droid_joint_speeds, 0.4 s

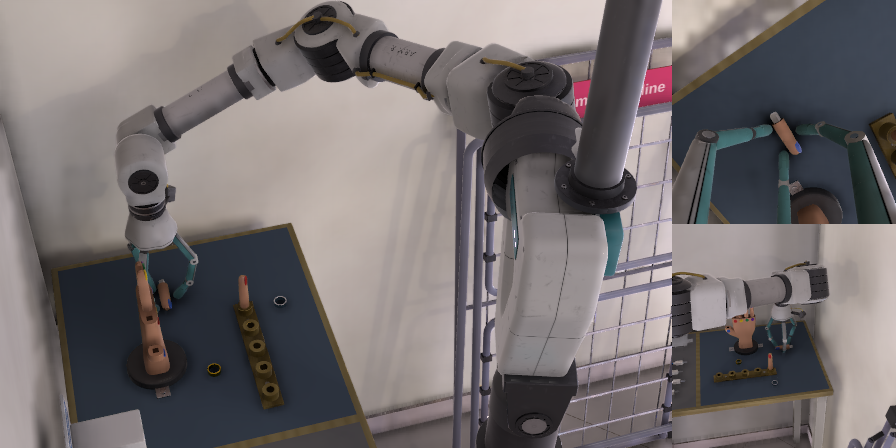R joints 78 47 -107 64 -87 62 59, 593 -342 13, 0 0 -100, -75 66 0, 39, tips 0 -26 199, 23 13 199, -22 13 200. Torso joints 453. Base. Camera 202 904 1357, 5 -73 -68, -100 -7 0

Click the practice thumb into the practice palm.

[0.00, 0.00, 0.00, 0.00, 0.00, 0.00, 0.00, 0.84, 0.000, 0.015, 0.000, -0.013, -0.009, -0.001, 0.016, -0.010, 0.000, 0.000, 0.000, 0.000, 0.000]
